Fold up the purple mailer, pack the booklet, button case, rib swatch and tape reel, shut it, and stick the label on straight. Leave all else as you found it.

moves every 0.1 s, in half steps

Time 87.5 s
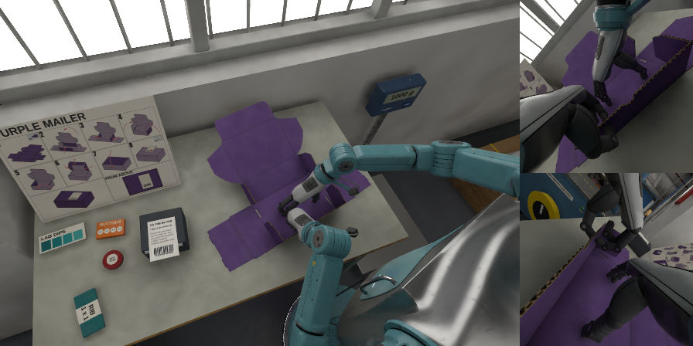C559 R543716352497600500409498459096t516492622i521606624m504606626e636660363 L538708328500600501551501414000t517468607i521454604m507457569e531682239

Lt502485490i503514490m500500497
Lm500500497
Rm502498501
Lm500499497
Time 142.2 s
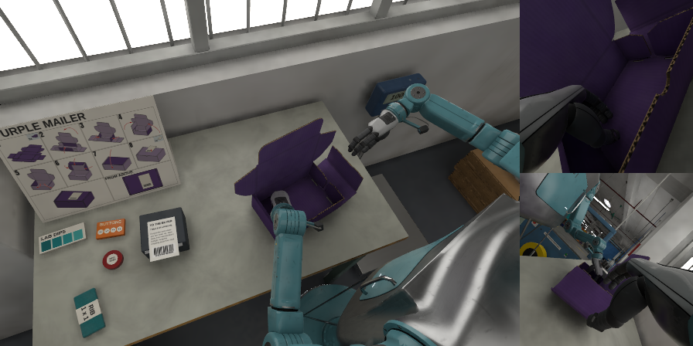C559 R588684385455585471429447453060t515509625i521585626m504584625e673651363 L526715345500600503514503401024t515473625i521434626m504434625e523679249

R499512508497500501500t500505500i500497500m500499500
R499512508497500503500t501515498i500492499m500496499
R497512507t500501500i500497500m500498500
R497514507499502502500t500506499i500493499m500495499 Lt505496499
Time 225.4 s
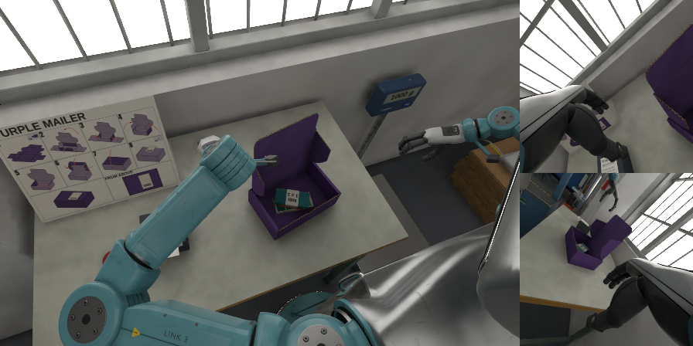C559 R628680380475597504404474514066t515506625i521587626m504587625e703617324 L481647339499600502547502412076t515499624i521408625m504408625e451621260

L415552470
L416554469
L417554465502498501500
L419552461502496501500
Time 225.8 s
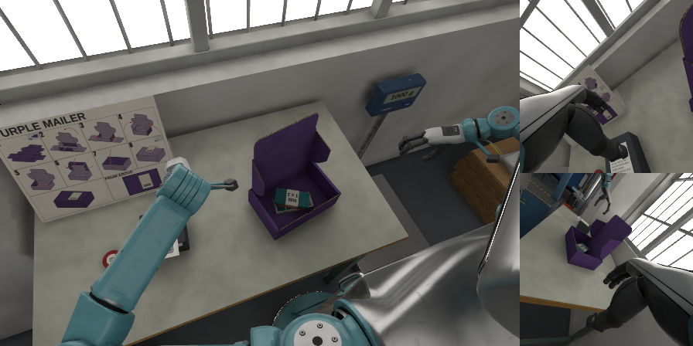C559 R628680380475597504404474514066t515506625i521587626m504587625e703617324 L463658332499600502547503412076t515499624i521408625m504408625e449617241

L418550459500494500500
L418550459500494500500
L418548457500492500500
L417546454500488500500
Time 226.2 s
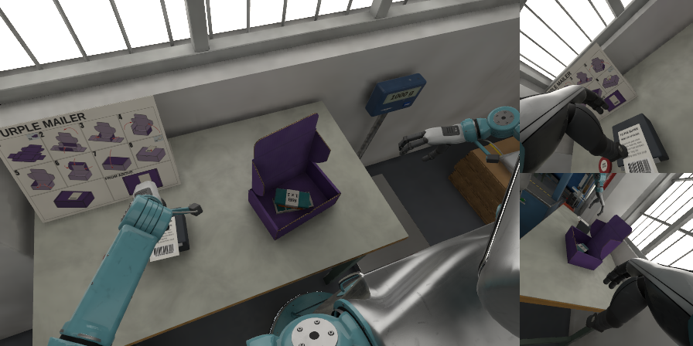C559 R628680380475597504404474514066t515506625i521587626m504587625e703617324 L445669323499600502552503414076t515499624i521408625m504408625e451611229

L415542453500486500500
L415542455500484500500
L416542458500480500500
L415542460500478500500
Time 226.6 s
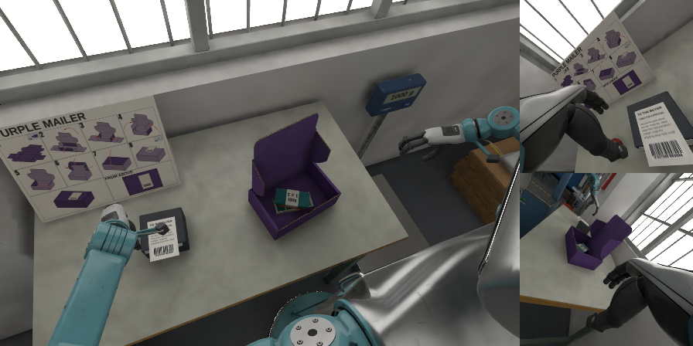C559 R628680380475597504404474514066t515506625i521587626m504587625e703617324 L427678314499600502562502421076t515499624i521408625m504408625e452607225

L412542461499478502500
L412542461499478502500
L412542461499478502500
L420540464502482501500
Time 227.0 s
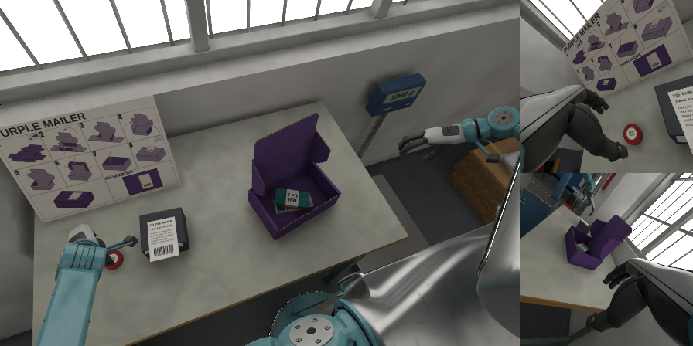C559 R628680380475597504404474514066t515506625i521587626m504587625e703617324 L408687305498600502574502432076t515499624i521408625m504408625e451610226

L449524477502488501500
L481508493
L497500501499500502500
hold
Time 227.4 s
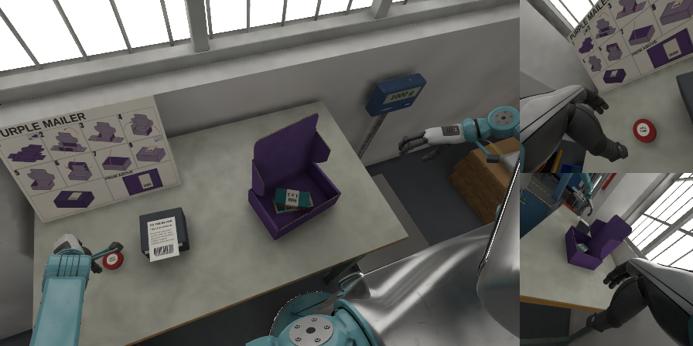C559 R628680380475597504404474514066t515506625i521587626m504587625e703617324 L401691302498600502577503436076t515499624i521408625m504408625e451612227

hold
L511540515t500498500i500502500m500502500
L522580530t500495500i500503500
L524594531t500498500i500502500
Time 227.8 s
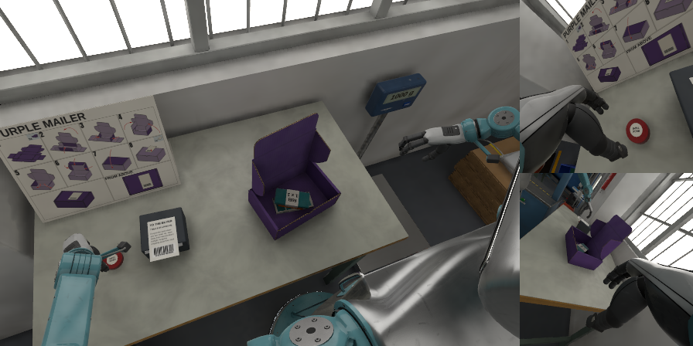C559 R628680380475597504404474514066t515506625i521587626m504587625e703617324 L404699305498600502577503436073t515497624i521409625m504409625e451617231

L517584522t500495500i500504500m500502499
L509572510t500501500i500501500m500501500
L503560503
L500534500t500502500i500499500
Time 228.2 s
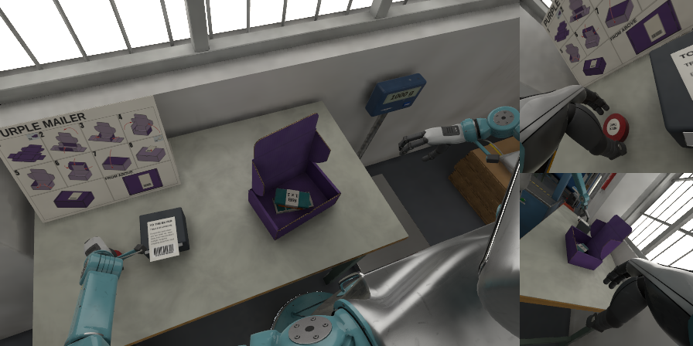C559 R628680380475597504404474514066t515506625i521587626m504587625e703617324 L406715308498600502577503436069t515495624i521412625m504410625e452628237

L500512500
hold
L500502500t500497500i500503500m500503500
Lt500492500i500509500m500508500
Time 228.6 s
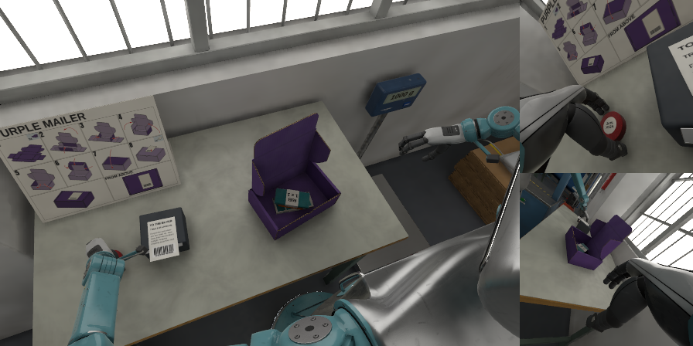C559 R628680380475597504404474514066t515506625i521587626m504587625e703617324 L406716308498600502577503436069t515496624i521413625m504412625e452629237

Lt500488500i500512500m500512500
Lt500488500i500512500m500512500
Lt500488500i500511500m500512500
Lt500489500i500505500m500505500
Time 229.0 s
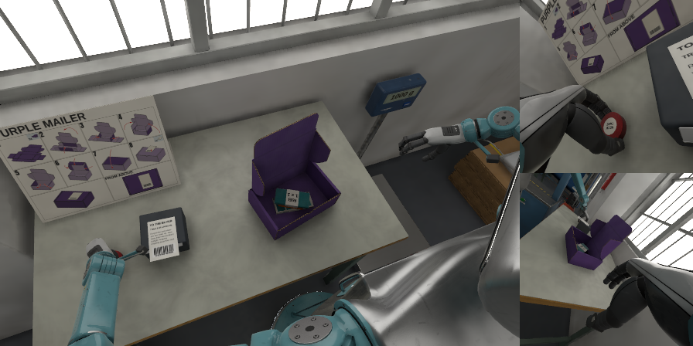C559 R628680380475597504404474514066t515506625i521587626m504587625e703617324 L406716308498600502577503436048t515488625i521425626m505425626e452629237

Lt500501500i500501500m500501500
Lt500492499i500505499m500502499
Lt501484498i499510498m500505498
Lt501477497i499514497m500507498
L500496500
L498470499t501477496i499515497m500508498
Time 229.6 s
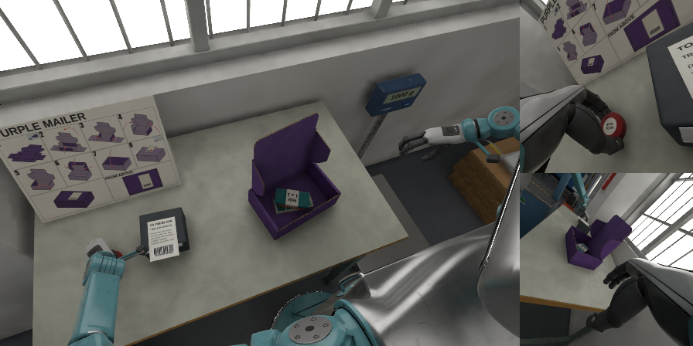C559 R628680380475597504404474514066t515506625i521587626m504587625e703617324 L406716308498600502577503436046t515487624i521426625m504426625e452629237

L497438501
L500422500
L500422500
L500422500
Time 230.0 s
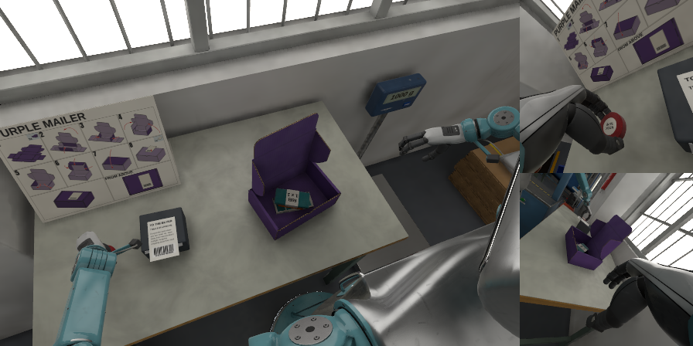C559 R628680380475597504404474514066t515506625i521587626m504587625e703617324 L406701308497600502577503436046t515487624i521426625m504426625e451620232

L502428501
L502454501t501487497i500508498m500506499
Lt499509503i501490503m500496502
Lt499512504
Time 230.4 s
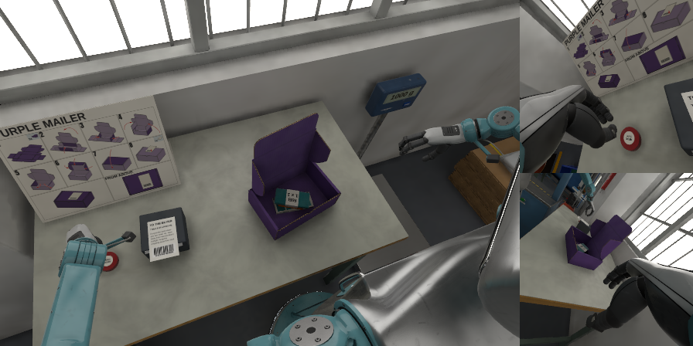C559 R628680380475597504404474514066t515506625i521587626m504587625e703617324 L406691308497600502577503436013t516465621i520440623m504435624e451615229

hold
hold
L500530500t500504500i500497500m500498500
L500560500t500508500i500492500m500492500
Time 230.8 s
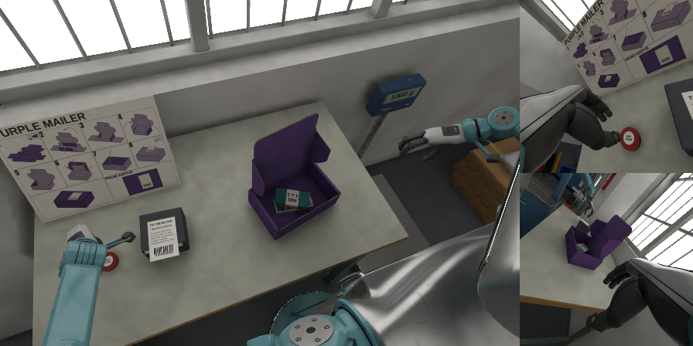C559 R628680380475597504404474514066t515506625i521587626m504587625e703617324 L406693308498600502577503436033t515477624i521429626m504429625e451616230

L502574501t500513500i500487500m500487500
L500566500t500517500i500483500m500483500
L498530495t500516500i500485500m500485500
L493490491
